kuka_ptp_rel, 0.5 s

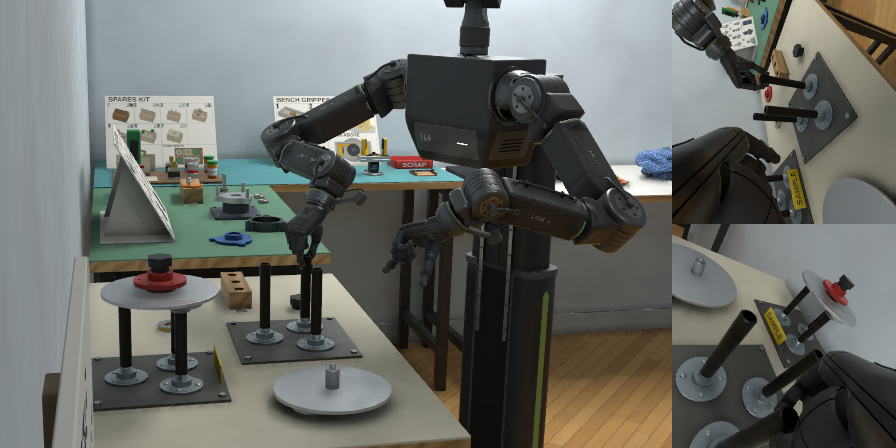R joints 58 34 -86 116 24 -76 74, 464 -36 149, 0 0 -100, 98 21 0, 6, tips 5 26 104, 13 52 105, 5 38 52, -8 35 47, -18 35 43. L joints 3 48 0 111 80 -67 -88, 482 286 201, 57 0 -82, 0 100 0, 61, tips 13 11 103, 13 -89 104, 5 -37 63, -8 -34 56, -18 -33 50. Torso joints 830. Base. Camera 1575 1510 649, -59 -78 -21, -80 60 2

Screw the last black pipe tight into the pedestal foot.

R: PTP_REL {A1 2.08, A2 -0.10, A3 -0.68, A4 0.84, A5 1.59, A6 -0.86, A7 0.74}
R: GRIP(0.0)
R: SET_thumb({thumb_x 0.8, thumb_y -3.5, thumb_z 2.0})
R: SET_index({index_x -1.7, index_y 3.3, index_z 2.9})
R: SET_ring({ring_x -0.9, ring_y 1.5, ring_z -1.5})
L: PTP_REL {A1 1.32, A2 -1.10, A3 -1.35, A4 -1.88, A5 -1.71, A6 0.80, A7 1.10}
L: GRIP(57.2)
L: SET_thumb({thumb_x 0.1, thumb_y -1.7, thumb_z 0.9})
L: SET_index({index_x -0.4, index_y 6.2, index_z 1.6})
